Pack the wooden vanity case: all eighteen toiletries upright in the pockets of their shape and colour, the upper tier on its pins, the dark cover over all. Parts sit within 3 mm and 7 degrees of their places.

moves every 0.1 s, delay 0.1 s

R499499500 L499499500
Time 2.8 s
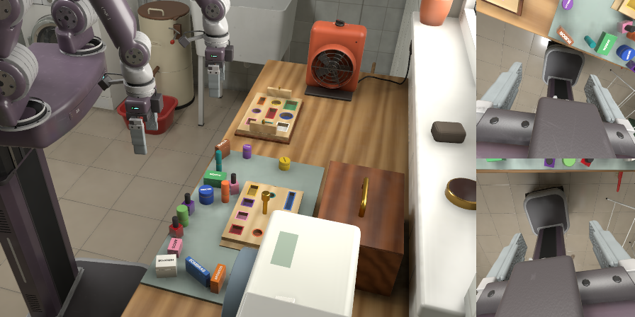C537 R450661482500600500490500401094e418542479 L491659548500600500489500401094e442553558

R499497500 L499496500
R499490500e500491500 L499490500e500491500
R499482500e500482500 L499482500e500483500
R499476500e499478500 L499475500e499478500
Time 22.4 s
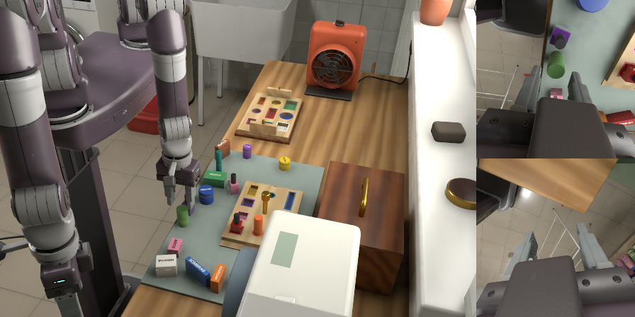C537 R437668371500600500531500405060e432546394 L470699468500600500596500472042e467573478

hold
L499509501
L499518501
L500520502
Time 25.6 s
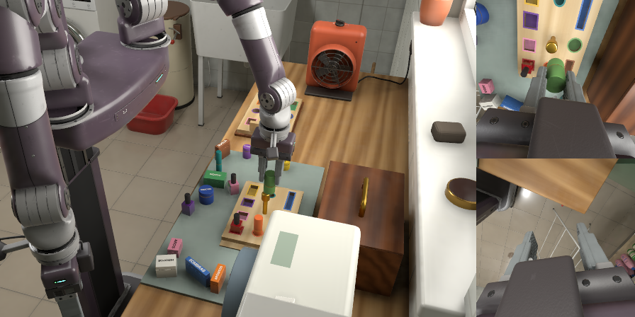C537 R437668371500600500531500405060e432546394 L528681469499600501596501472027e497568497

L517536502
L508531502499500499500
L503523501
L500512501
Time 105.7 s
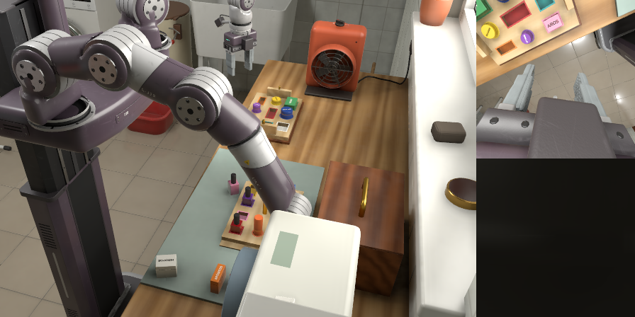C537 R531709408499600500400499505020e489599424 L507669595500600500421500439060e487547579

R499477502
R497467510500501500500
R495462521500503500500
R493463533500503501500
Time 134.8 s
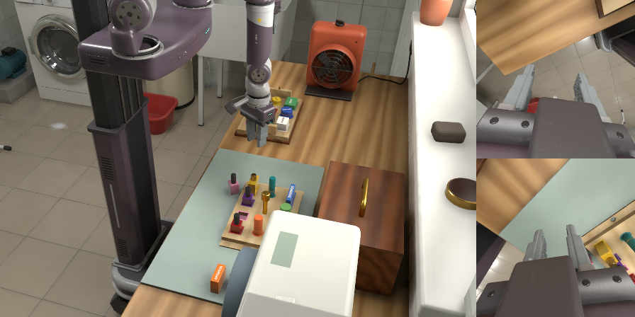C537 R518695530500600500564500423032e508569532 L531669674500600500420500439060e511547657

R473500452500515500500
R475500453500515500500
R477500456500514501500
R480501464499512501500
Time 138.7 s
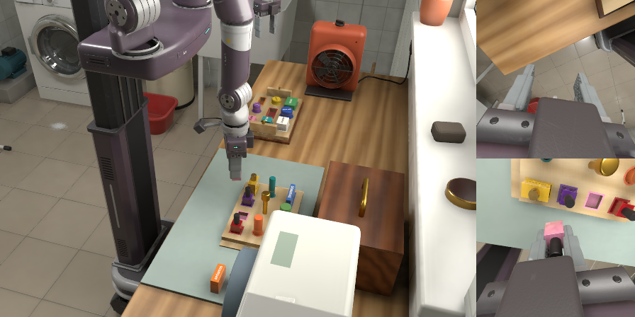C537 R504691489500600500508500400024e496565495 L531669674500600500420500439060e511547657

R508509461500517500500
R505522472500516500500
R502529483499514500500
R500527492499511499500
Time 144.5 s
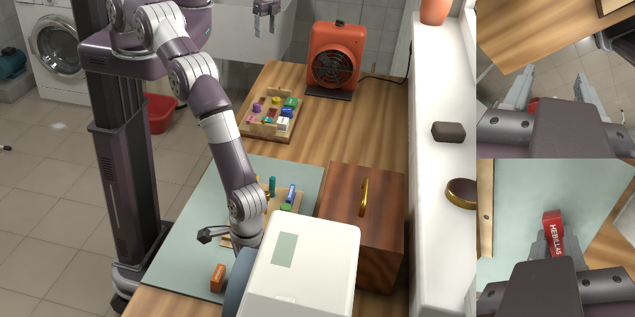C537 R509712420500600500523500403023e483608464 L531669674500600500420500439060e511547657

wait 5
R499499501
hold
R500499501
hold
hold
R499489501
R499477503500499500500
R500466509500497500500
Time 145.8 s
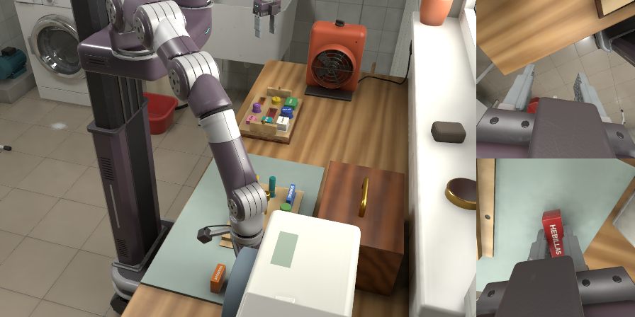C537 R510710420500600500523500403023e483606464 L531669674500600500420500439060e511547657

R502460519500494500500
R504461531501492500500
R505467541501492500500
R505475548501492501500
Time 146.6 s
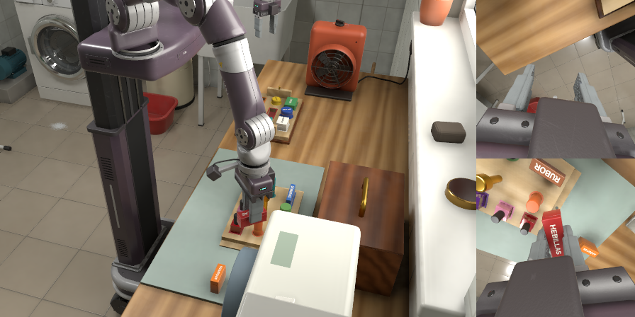C537 R514687448501600499542499409023e489571477 L531669674500600500420500439060e511547657

R506495554501492500500
R506496555501492500500
R506497555501491500500
R506498554501491500500
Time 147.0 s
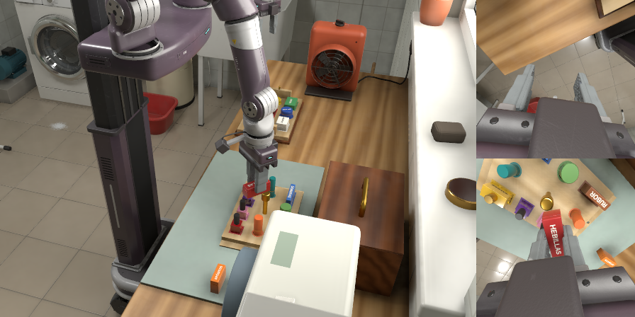C537 R517684472500600499552499415023e495564490 L531669674500600500420500439060e511547657

R506499554501492500500
R506499554501492500500
R506499554501491500500
R506500554501491500500
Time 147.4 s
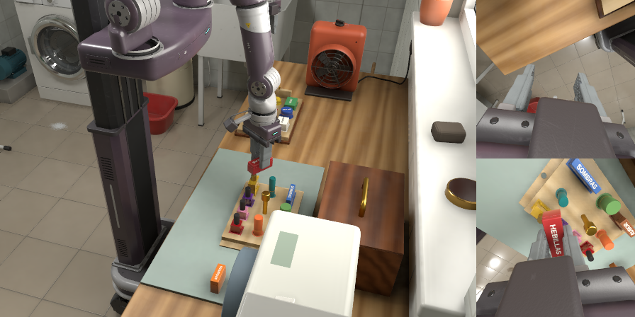C537 R521684495500600499562499422023e500561505 L531669674500600500420500439060e511547657

R506500554501492500500
R506499553501492500500
R506499553501492500500
R506499554502492500500
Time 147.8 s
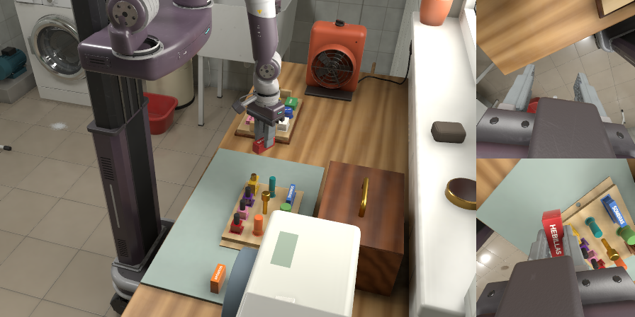C537 R524684518500600499572499430023e504560522 L531669674500600500420500439060e511547657

R506499554502491500500
R506499554501491500500
R506500554501492500500
R506500554501492499500
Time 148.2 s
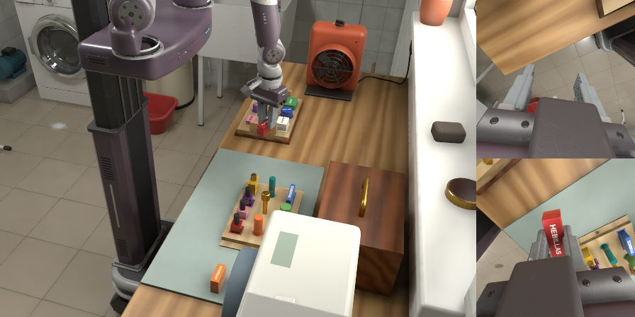C537 R528684541500600499580500440023e505561539 L531669674500600500420500439060e511547657

R506499553501491499500
R506500554501491500500
R506502554502492500500
R506505554502492500500
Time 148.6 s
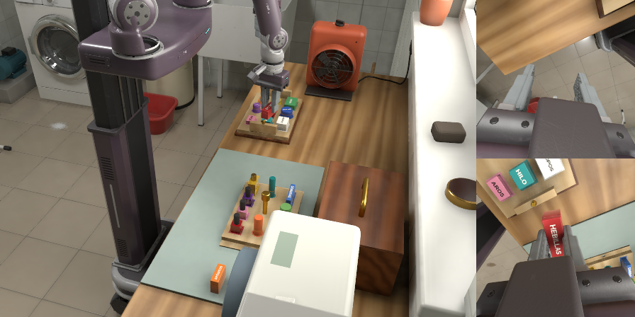C537 R531684564500600499587499450023e503564555 L531669674500600500420500439060e511547657

R506507553501492500500
R506511552501492500500
R505516550501491499500
R504523543502492499500
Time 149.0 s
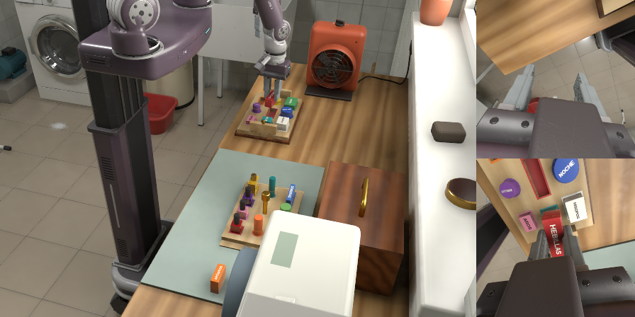C537 R534688587499600499592500461023e502572568 L531669674500600500420500439060e511547657

R503528533502493499500
R502527520501494499500
R500522509501496500500
R499512503
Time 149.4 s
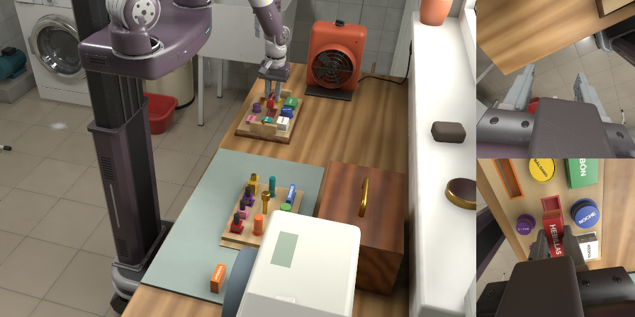C537 R536699601500600499596500471023e501587576 L531669674500600500420500439060e511547657

R499503501501499499500
R499500500
hold
hold
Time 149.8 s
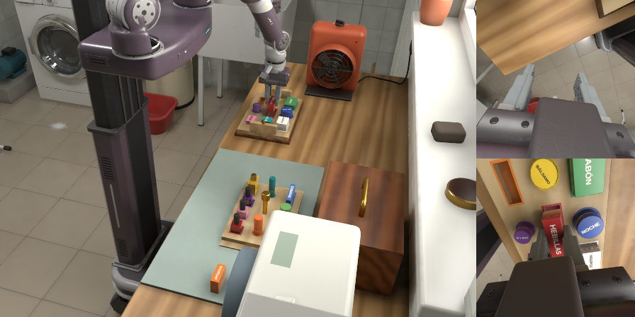C537 R537702602500600500596500473023e502590577 L531669674500600500420500439060e511547657

hold
hold
R498499498
hold
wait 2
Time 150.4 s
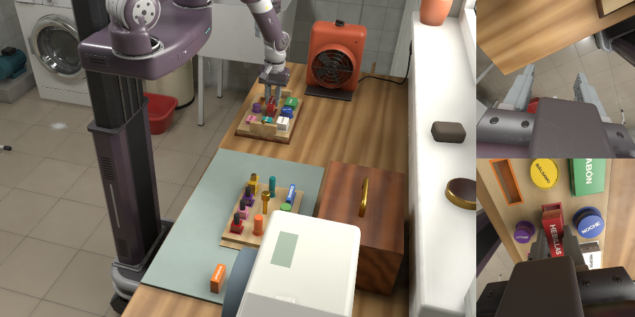C537 R536702602500600500596500473023e502590576 L531669674500600500420500439060e511547657

R499506499
R499513499
R499514499
R499512500
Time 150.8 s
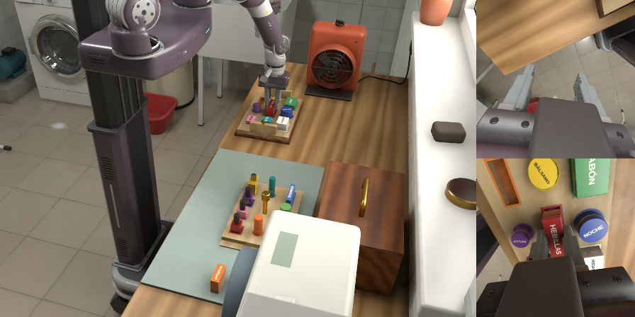C537 R536706602500600500596500473023e502593576 L531669674500600500420500439060e511547657

R499510500
R499508499
hold
hold
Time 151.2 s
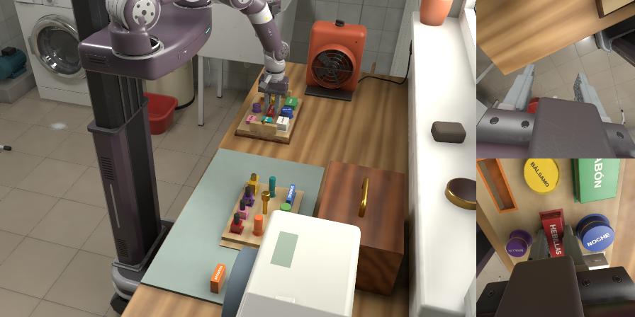C537 R536711602500600500596500473023e502598577 L531669674500600500420500439060e511547657

R499499500
hold
R499499499500500500510
R499499499500500500507
hold
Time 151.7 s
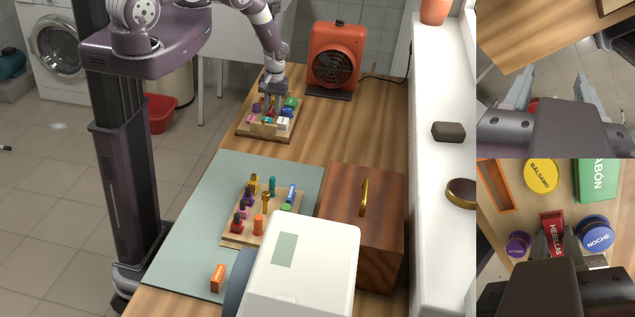C537 R536711602500600500596500473023e502599577 L531669674500600500420500439060e511547657

hold
R498497499
R498489498
R498479495
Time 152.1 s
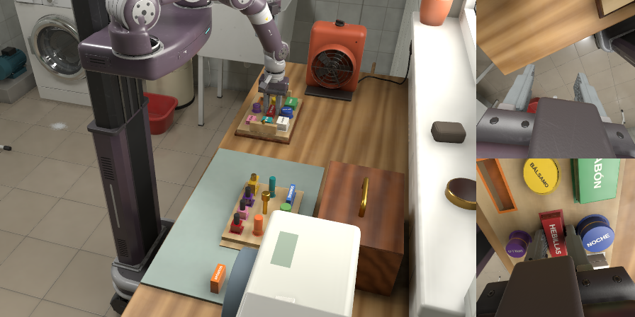C537 R536710602500600500596500473030e502598577 L531669674500600500420500439060e511547657

R496474482
R492474467
R489480455
R488487448499501500500
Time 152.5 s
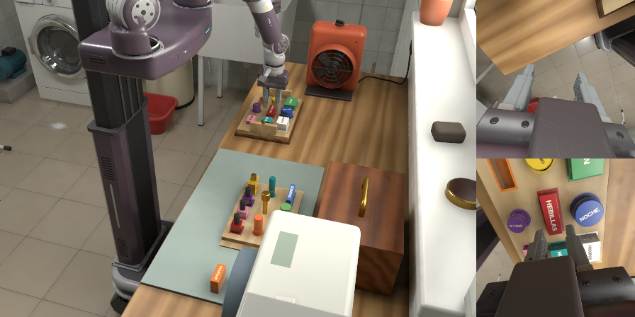C537 R535701595500600501596500473030e502586573 L531669674500600499420500439060e511547657

R487492446
R487495446
R487497445
R487498444
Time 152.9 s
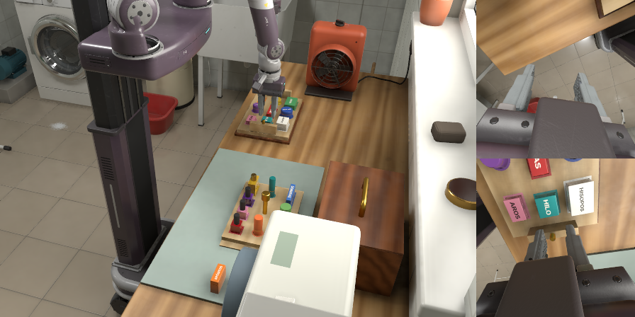C537 R530697572501600501596500473030e505576561 L531669674500600500420500439060e511547657

R487498445
R487498446
R487498445
R487498444499501500500
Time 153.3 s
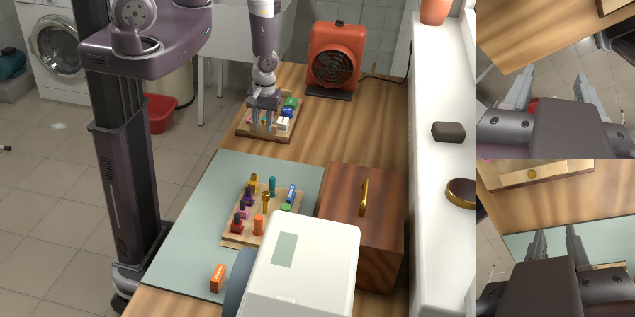C537 R524696549500600501596500473030e507572545 L531669674500600500420500439060e511547657

R487498445
R487498445
R487498445
R487498445e491498454
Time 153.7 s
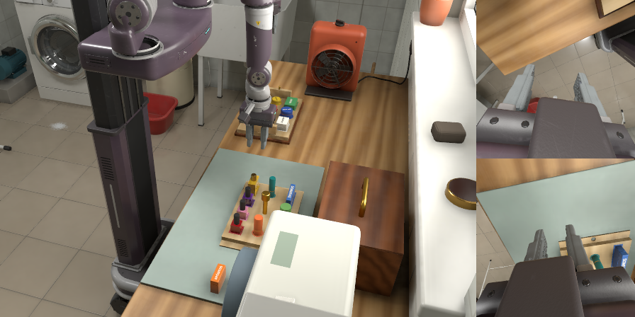C537 R519695526500600500596500472030e507570527 L531669674500600500420500439060e511547657

R488498445e485500454 Le500501499
R488498445e482500456
R488497445e482500457
R488497444500501500500e481501459 Le501500500
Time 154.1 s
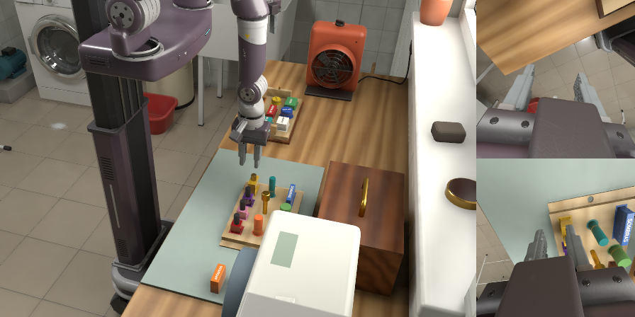C537 R513695503500600500596500472030e503569507 L531669674500600500420500439060e511547657

R488498444
R487499445
R487498445
R487498445
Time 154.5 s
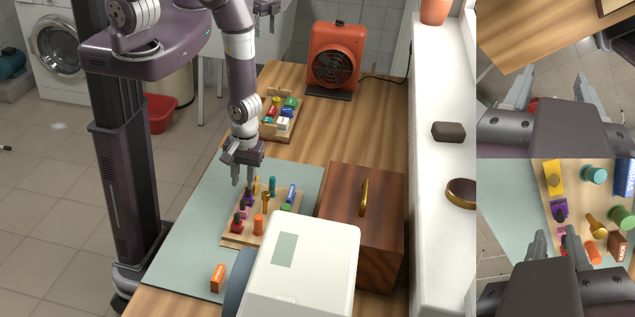C537 R508694479500600501596500471030e494570490 L531669674500600500420500439060e511547657

R487498445
R487498445
R487498445
R487499445
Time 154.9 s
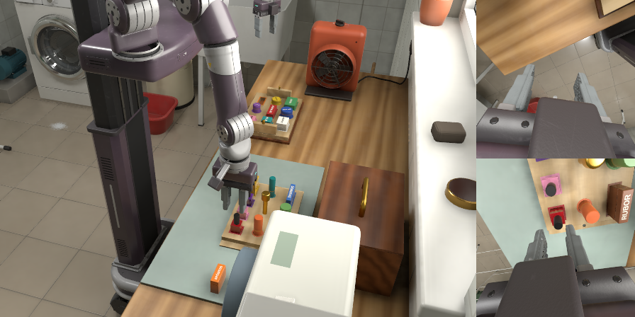C537 R503693456500600501596500471030e486572477 L531669674500600500420500439060e511547657

R488501445499501500500
R488504447
R488509450
R490514457
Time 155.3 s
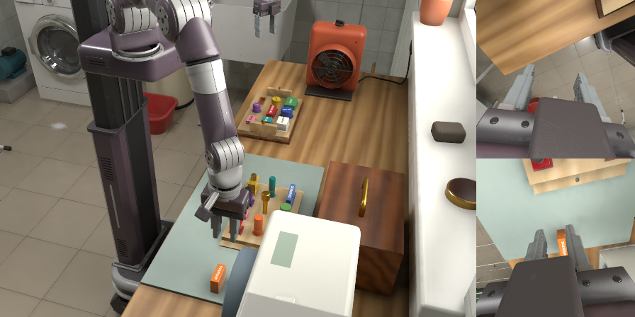C537 R498694433500600501595500470030e478580467 L531669674500600500420500439060e511547657

R493517471
R496517485
R498511494
hold
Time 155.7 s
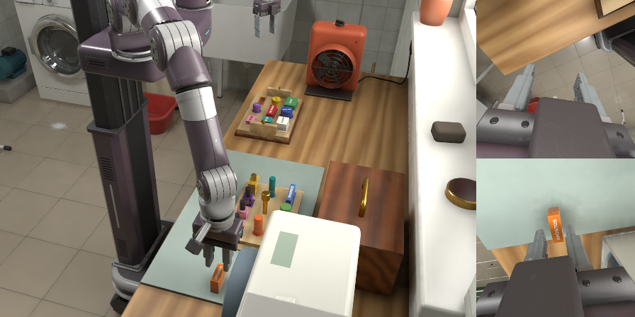C537 R494701420500600501595501470030e475592461 L531669674500600500420500439060e511547657

R499500500
hold
R499501500
R499508500
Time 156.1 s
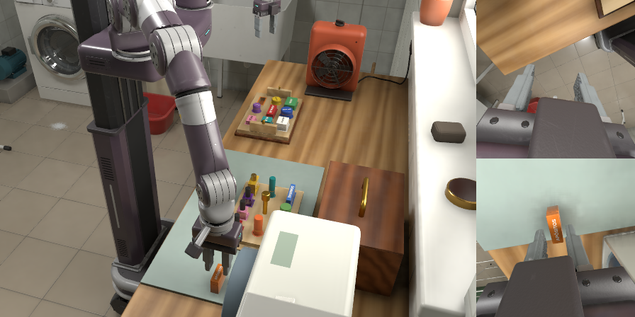C537 R494702419500600500595500470030e475593461 L531669674500600500420500439060e511547657

R499517501
R499520501
R499517500
R499509500
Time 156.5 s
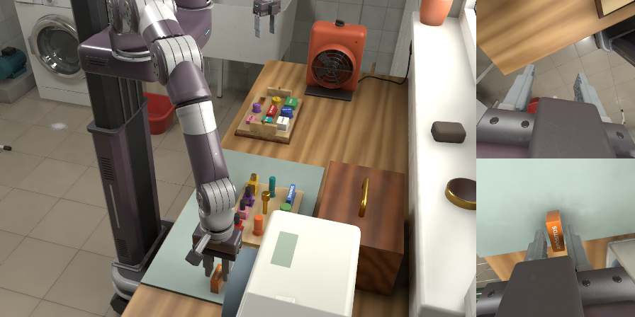C537 R494708419500600501595501470030e475599461 L531669674500600500420500439060e511547657

hold
hold
R499499501500500500470
hold
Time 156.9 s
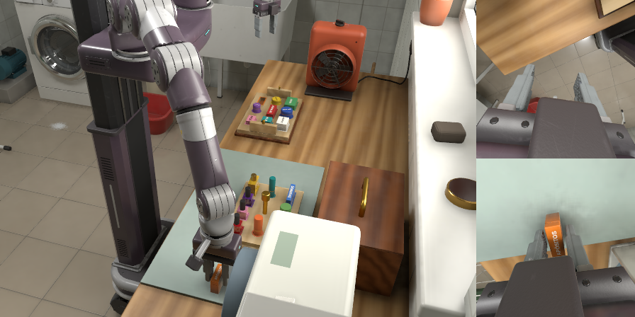C537 R494711419500600500595500470030e475602461 L531669674500600500420500439060e511547657

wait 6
R500499501
hold
R499499501
hold
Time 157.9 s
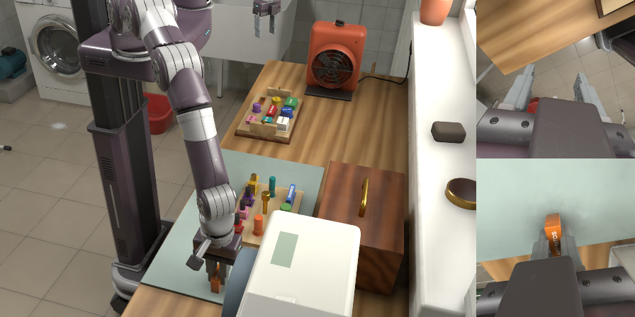C537 R494711419500600500595500470018e475602461 L531669674500600500420500439060e511547657

hold
R499489501
R500478503
R501468511
R502463521
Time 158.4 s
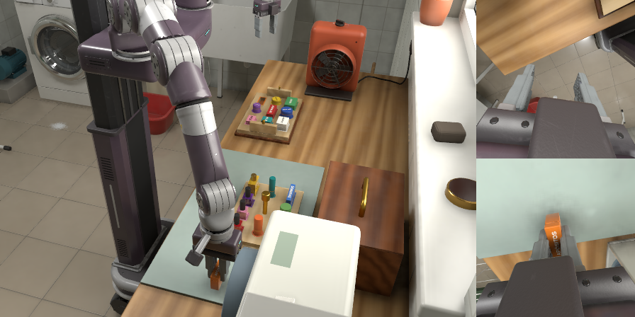C537 R494706420500600500595500470018e475597461 L531669674500600500420500439060e511547657

R504465533
R506473544
R506481549501500500500
R506486551
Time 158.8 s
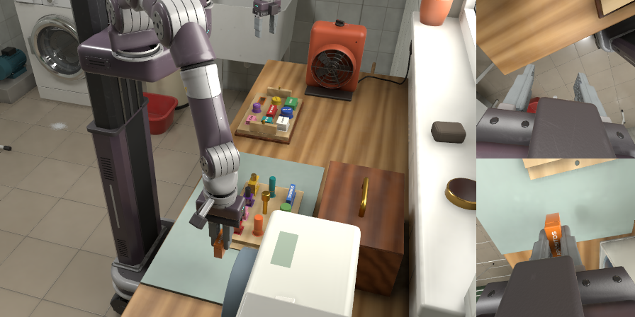C537 R496693433500600499595500470018e478578467 L531669674500600500420500439060e511547657

R506490553
R506493553
R507495553
R507497553
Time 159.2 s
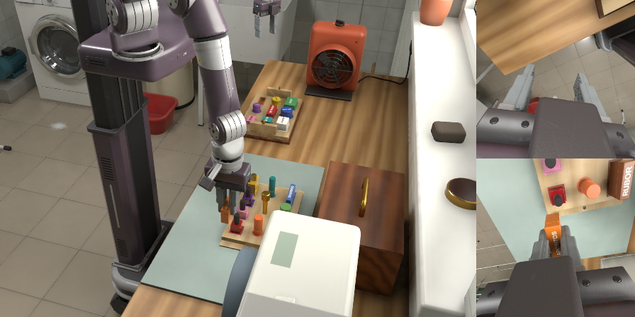C537 R500688455500600499595500470018e483568478 L531669674500600500420500439060e511547657

R506499554
R507500554501499500500
R507500553
R507500553
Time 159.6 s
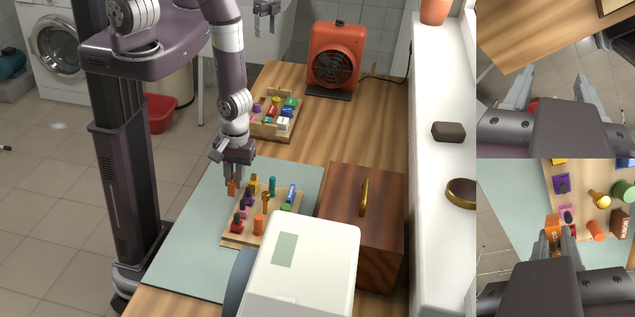C537 R504688478500600499596500471018e490564490 L531669674500600500420500439060e511547657

R506500553
R507499552
R508499552
R508499552
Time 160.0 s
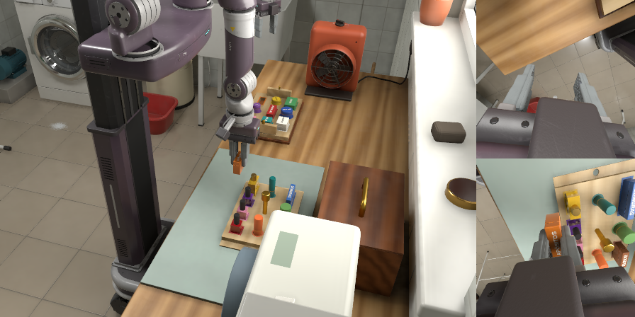C537 R507688500500600500596500471018e498562505 L531669674500600500420500439060e511547657

R508499552
R509499552
R509498552501499500500
R510498552
